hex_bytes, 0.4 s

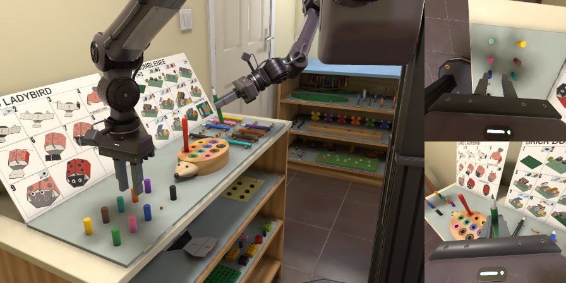R 10 306 1113, -89 44 -14, -16 0 99, 13. L -187 367 686, 0 100 0, -87 0 49, 30. Base. Camera 468, -1 36 93, 100 3 0

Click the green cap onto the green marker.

800800800800800800FFFB7475090C800800800BA4800800800
